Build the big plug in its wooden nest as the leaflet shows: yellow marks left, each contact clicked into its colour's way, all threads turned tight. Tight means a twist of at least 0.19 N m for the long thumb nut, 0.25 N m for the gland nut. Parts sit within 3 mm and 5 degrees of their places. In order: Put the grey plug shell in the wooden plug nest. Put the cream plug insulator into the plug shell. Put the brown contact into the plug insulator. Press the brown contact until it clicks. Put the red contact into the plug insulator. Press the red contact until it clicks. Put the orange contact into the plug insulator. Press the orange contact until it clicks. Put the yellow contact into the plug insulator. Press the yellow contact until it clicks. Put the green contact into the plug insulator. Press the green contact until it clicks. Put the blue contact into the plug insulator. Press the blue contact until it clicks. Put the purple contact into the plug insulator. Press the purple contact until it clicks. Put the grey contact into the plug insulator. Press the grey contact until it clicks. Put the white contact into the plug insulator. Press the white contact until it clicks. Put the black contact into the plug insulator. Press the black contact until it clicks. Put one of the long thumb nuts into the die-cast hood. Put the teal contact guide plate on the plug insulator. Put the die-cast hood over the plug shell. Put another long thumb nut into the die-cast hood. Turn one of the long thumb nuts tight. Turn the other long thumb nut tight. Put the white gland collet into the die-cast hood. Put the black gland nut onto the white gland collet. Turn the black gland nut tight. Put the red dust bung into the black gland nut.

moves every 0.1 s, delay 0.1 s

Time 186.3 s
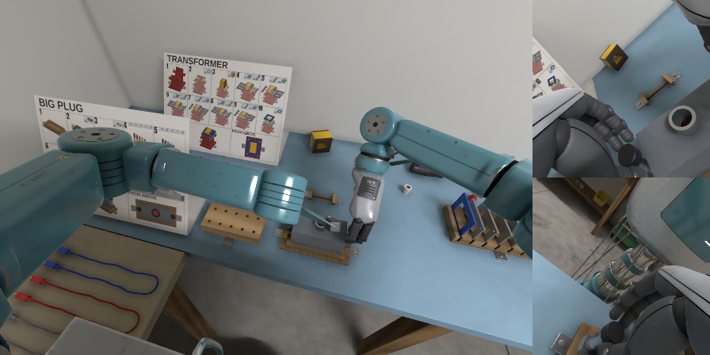C548 R550617316499600500473499404028t516526624i524568625m507569626e585556281 L515616325500600500491500400028t515475624i524432625m506432625e441565314 E515548

hold
R500500500
hold
Rm500498499 Lt500499500i500501500m500501500
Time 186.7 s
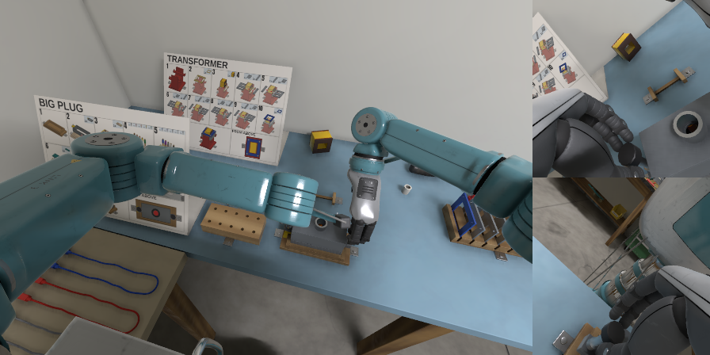C548 R550617316500600500475500403028t516526624i524568625m507569626e584556281 L515617326500600500494500400028t515475624i524432625m506432625e441565314 E515548

Rt499504500i500496500m500494499 Lt500495500i500505500m500505500
Rm500495500 L500500500500501500500
Ri500496500m500496500 Lt500495500i500505500m500505500
R500500500500501500500t500499500i500496500 L500500500500501500500t500496500i500505500
Ri500496500m500501500 Lt501496499i500502499m500502499
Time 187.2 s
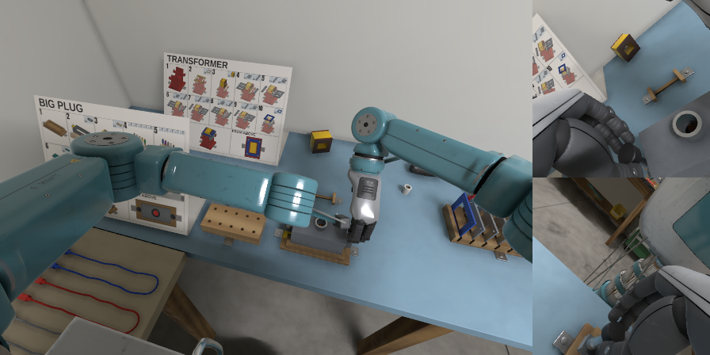C548 R550617316500600500475500403021t515528624i524564625m507564625e585555281 L515616326500600500493500400020t515471625i524436626m506436626e441565314 E515548

R500501500500502500500i500496500 L500501500500501500500t501489497i499505499m500505498
R500501500500516500500t500505499i500499499m500498499 L500501500500515500500t502483494i498507497m500508496
R501500500500535500500t501511497i499497498m500494498 L500500500500533500500t502483494i498508497e470485503
R501500500500546500500t501510498i499497499 L500500501500544500500t501482494i499510497m500510496
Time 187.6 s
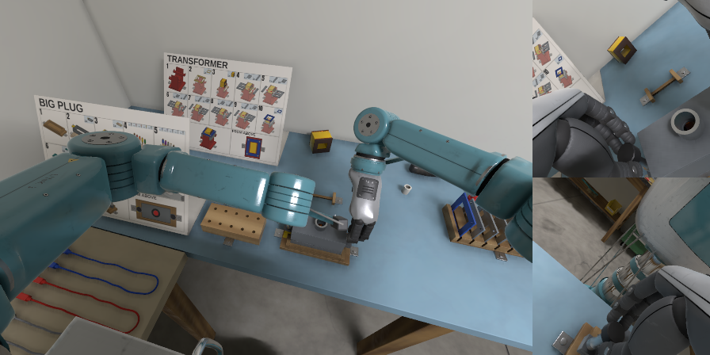C548 R550617316500600500459500409020t515528624i524562625m507564625e590557279 L515617326500600500478500403017t515469624i524437625m506437625e435563314 E515548

R500500500500549500500e541504475 L500500501500548500500m500509497
R500500500500550500500t502509498i499496499 L499500500500548500500i499509498
R501500500500550501500t502511497i499495498m499494498 L499500500499548500500e478475501
R501500500501546501500t502513497i499494498m499493498 L500500500499544500500
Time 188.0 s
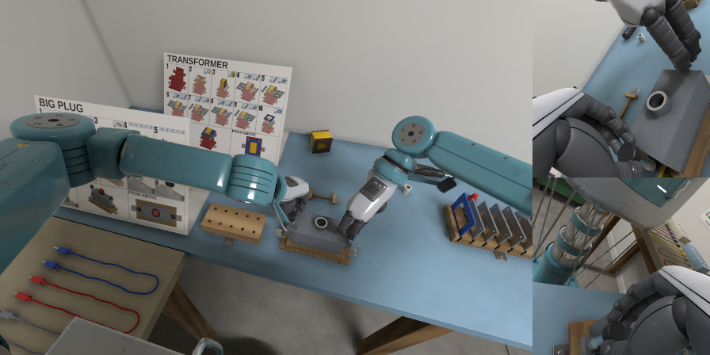C548 R550617316501600500409501459018t515530624i524562625m507564625e607559267 L515617326499600501421500439017t516469624i524437625m506437625e423554315 E515548

R501500500501540501500t502514496i499493498m499492497 L500500500499539499500e499472505
R501500500500537500500t502515496i499492498m500491497 L500500500500535499500
R500500500500535500500e519493480 L500500502500533500500
R500500500500535500500m500491496 L500500502500533500500
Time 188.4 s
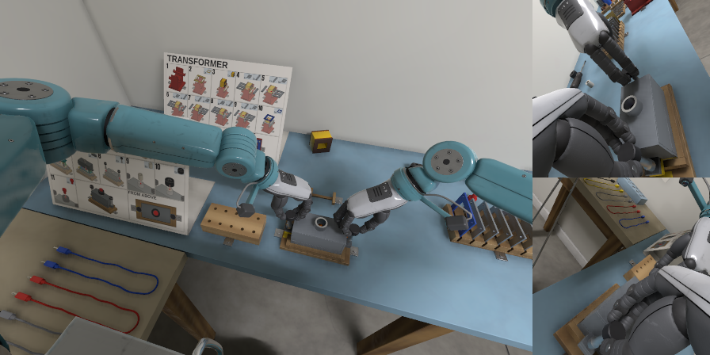C548 R550617316500600500402500517017t515531624i524562625m506564625e616558257 L515617326500600500400500491017t516469624i524437626m506437625e424545316 E515548

R501500500500535501500t501515495 L500500501500534500500e509521499
R501500499500537500500e509502486 L500500500500536500500
R501501499500540499500 L500500500500538500500
R501501499500543500500 L500500500500541500500
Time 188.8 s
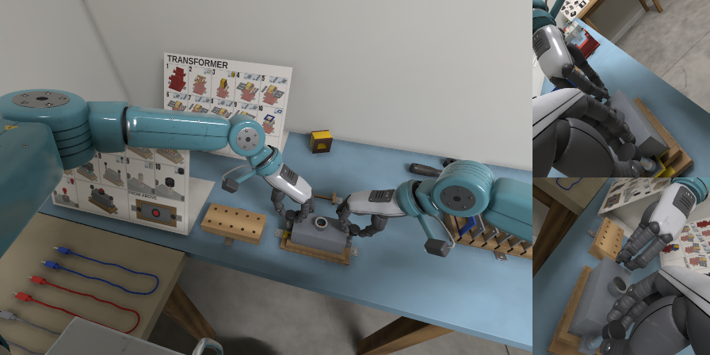C548 R550617315500600500424500565017t515531624i524562625m507564625e620558251 L515617326500600500409500541017t516469624i524437626m506437625e430552317 E515548

R501500500501546500500 L500500500500544500500
R501500500501548499500 L500500500500546500500
R501500500500550499500 L500500500501547500500
R501500501500551500500 L500500500501548500500
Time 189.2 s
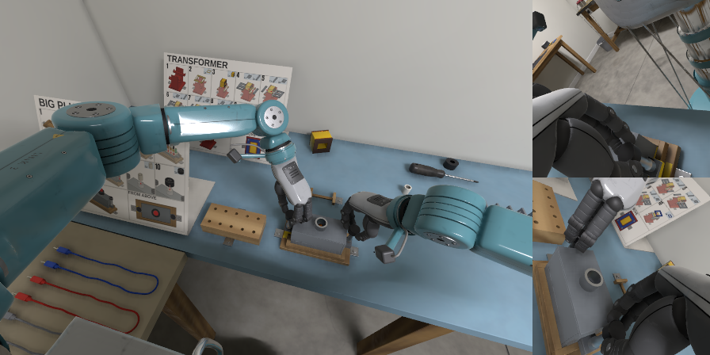C548 R550617315500600500481500598017t515531624i524562625m507564625e615567253 L515617326501600499452501588017t516469624i524437626m506437625e448555317 E515548

R501500501500551500500e466522524 L500500500501548501500e553491493
R501499500500539499500 L500500500500537501500t500483495i498509497
R500499499501519499500 L500500500500518501500
Rt501512497i498493498m499492497
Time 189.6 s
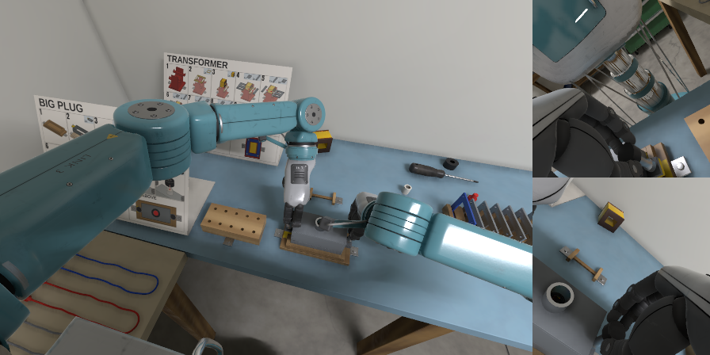C548 R549617316500600500542500591017t515531624i524562625m507564625e604574260 L515617326500600499509501600017t515469624i524437625m506437625e464553314 E515548

Rt502514496m499491497
Ri498492497
hold
Rt501515495
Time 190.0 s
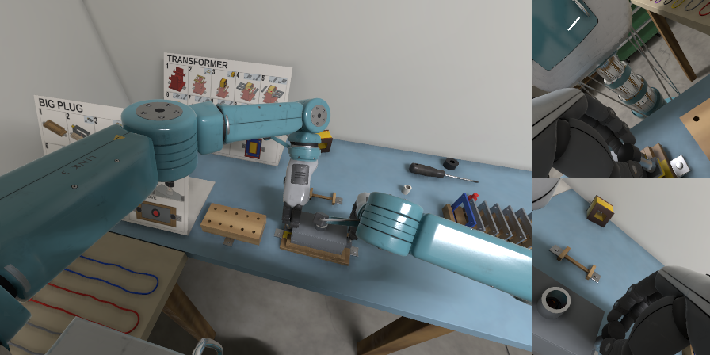C548 R550617316500600501544499590017t516531624i524562625m506563625e604574260 L515617326500600499511501599017t515469624i524438625m506437625e465553314 E515548

L499500500
hold
hold
R501500500499499500500t500507498i499496499m500496498 Lt500491498i499504499m500505499
R501500500499495500500t500499500i500499500m500499500 L499500500500495500500t501500500i500500501m500501500
